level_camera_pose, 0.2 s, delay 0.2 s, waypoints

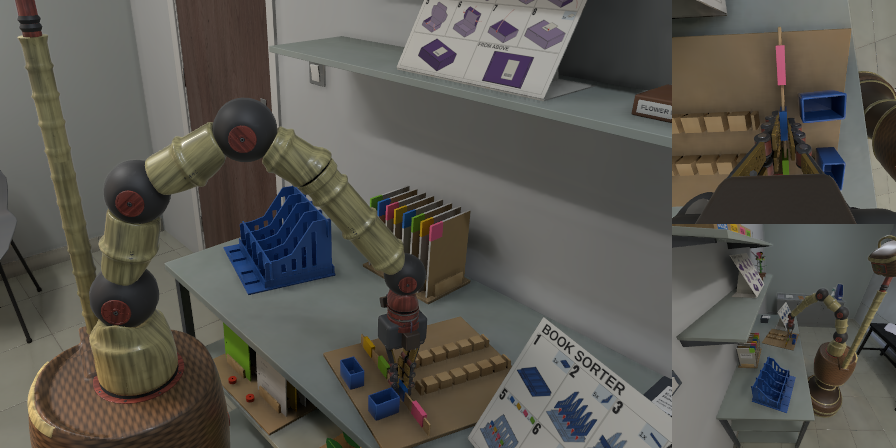R 128 878 1006, 0 100 0, -92 0 -38, 9. Base. Camera 917, 0 44 90, 100 1 0
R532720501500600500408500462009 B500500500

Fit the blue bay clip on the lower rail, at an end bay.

R532707504500600500408501461000
